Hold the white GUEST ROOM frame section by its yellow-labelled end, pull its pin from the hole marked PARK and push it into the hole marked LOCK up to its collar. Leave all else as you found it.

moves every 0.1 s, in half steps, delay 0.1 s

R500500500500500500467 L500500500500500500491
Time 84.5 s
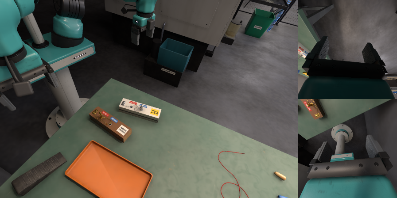C550 R436581313500600500437500422094 L505594420500600499563500578094

R506502504499500498500 L502500490500508500500
R516504510498500496500 L507502477499520498500
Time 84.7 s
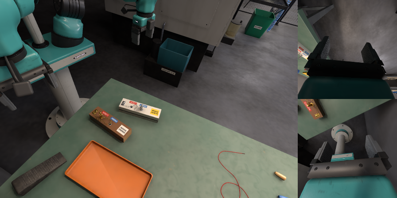C550 R436581313501600500437500422087 L505594420500600499564500577085

R530510517496500495500 L511506457497538497500
R541514523492498493500 L516508438495554498500
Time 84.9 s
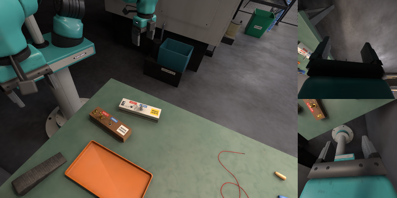C550 R440582316503600498437500422064 L506595415501600498575500567085

R553518529491498491500 L521512420494568496500
R561520536491498489500 L524514408492580497500
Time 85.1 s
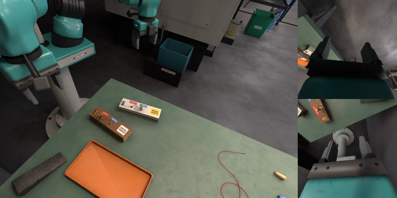C550 R444583318505600495437500422061 L508596408502600496586501552085

R565524536490498487500 L524514403490586498500
R568526537491498484500 L522514400490588498500
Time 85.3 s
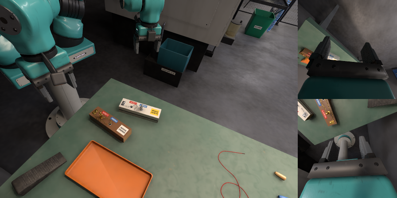C550 R451585322509599492438499422061 L511597398501600493597501523085

R569526535491498484500 L520516400491588500500
R565526532490498487500 L519516401490586502500
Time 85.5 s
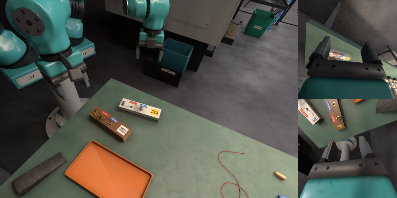C550 R458588326515598488438500421061 L513599387499599490599500490085

R568530533490498487500 L520518399491588504500
R568530533489498485500 L519518401492588506500
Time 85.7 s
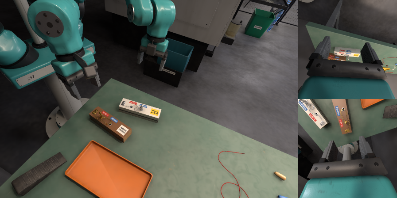C550 R465591329519597485439500421061 L515600376494599488591500458085

R569530530489498485500 L517520402492588506500
R568532528491498484500 L515522403492590506500
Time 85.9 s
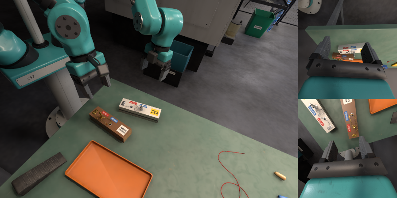C550 R473594333524595481439499420061 L517602365488599488572501430085

R565534523492500486500 L512522406494586507500
R560532521492500486500 L509522414495580509500
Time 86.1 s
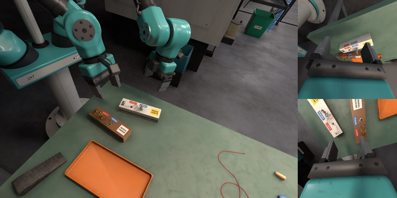C550 R482599337530592477440500420061 L519605352480598493537501407085

R555530519492498488500 L508522422497572508500
R547526516493498490500 L507520433498560505500
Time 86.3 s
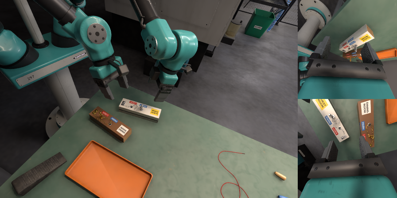C550 R488602339534590474440500420061 L520607344476597498510500400085

R541524512494498492500 L505518443498552505500
R533518509494498492500 L505514454500544504500
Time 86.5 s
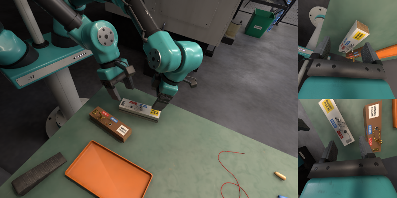C550 R493605341537589472441500420061 L520609337474597503489500401085

R500500500500500500500 L500500500500500500500
hold
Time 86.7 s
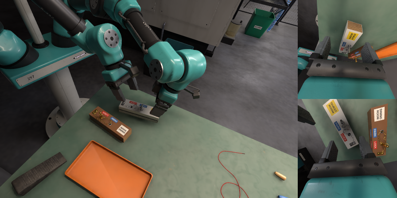C550 R494606341538588471441500419061 L520611334473596505481500402085

hold
hold
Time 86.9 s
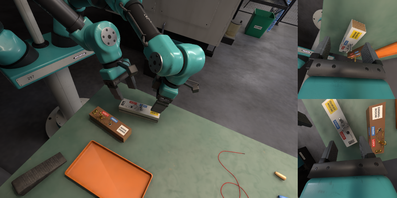C550 R493605340537589472441500420061 L520610337474596503489500401085

hold
R499500498500498500500 L502502499
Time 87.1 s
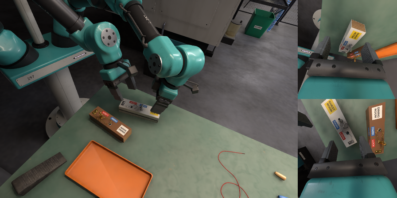C550 R493605341537589472441500420061 L520609337474597503489500401085

R500502496501484502500 L501504493500502500500
R498506492502470504500 L501508488499506498500
